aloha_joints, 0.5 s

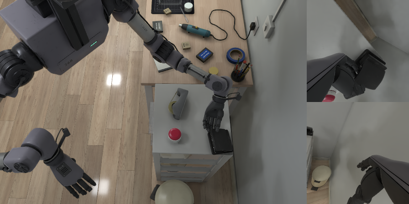R joints 5 70 134 -126 80 -138, 388 -303 411, 0 0 -100, 100 0 0, 96, tips 15 -12 123, 26 105 124, 5 106 125, -16 106 122, -40 102 103. L joints 24 17 70 60 -77 120, 612 255 199, 57 -82 -9, 17 0 99, 28, tips 15 -26 124, 22 -68 125, 5 -69 125, -13 -69 122, -33 -69 109. Torso joints 667. Base. Camera 716 -211 1353, -33 29 -90, 71 70 -4
[0.412, 0.294, 1.229, 1.052, -1.337, 2.096, 0.29, 0.015, -0.026, 0.124, 0.022, -0.068, 0.125, 0.005, -0.069, 0.125, -0.013, -0.069, 0.122, -0.033, -0.069, 0.109, 0.083, 1.218, 2.341, -2.203, 1.392, -2.415, 1.00, 0.015, -0.012, 0.123, 0.026, 0.105, 0.124, 0.005, 0.106, 0.125, -0.016, 0.106, 0.122, -0.040, 0.102, 0.103, 0.667, 0.000, 0.000, 0.000]

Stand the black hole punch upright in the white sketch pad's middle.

[0.454, 0.241, 1.175, 0.997, -1.322, 2.091, 0.29, 0.015, -0.025, 0.124, 0.022, -0.068, 0.125, 0.005, -0.069, 0.125, -0.013, -0.069, 0.122, -0.033, -0.069, 0.109, 0.083, 1.218, 2.341, -2.202, 1.390, -2.415, 1.00, 0.015, -0.012, 0.123, 0.026, 0.105, 0.124, 0.005, 0.106, 0.125, -0.016, 0.106, 0.122, -0.040, 0.102, 0.103, 0.667, 0.000, 0.000, 0.000]
